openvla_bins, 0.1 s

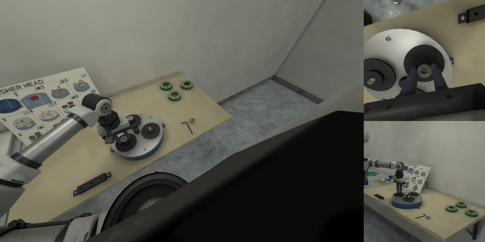R -275 84 573, 0 61 79, -86 40 -31, 31. Base. Camera 601, 0 -61 -79

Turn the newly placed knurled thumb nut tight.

128 128 128 128 154 162 0 128 128 128
